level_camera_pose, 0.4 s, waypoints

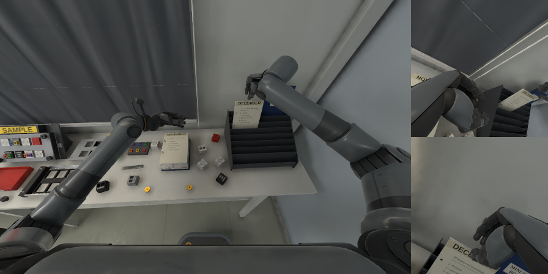R 208 373 570, -8 98 17, 1 -17 99, 15, tips 17 31 123, 25 63 124, 6 63 125, -14 63 121. L -102 420 439, 97 26 -1, 11 -44 -89, 19, tips 17 -29 124, 25 -65 125, 6 -64 125, -14 -64 121. Base. Head 0 50. Camera 722, 0 77 64, 100 0 0
R552593393492598517501483599015t500500500i500500500m500500500r500500500 L474605360597526499511456411019t500500500i500500500m500500500r500500500 B500500500 E500500

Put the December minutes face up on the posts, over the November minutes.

R557593394498596527496473596015i499499500 Lr500501500
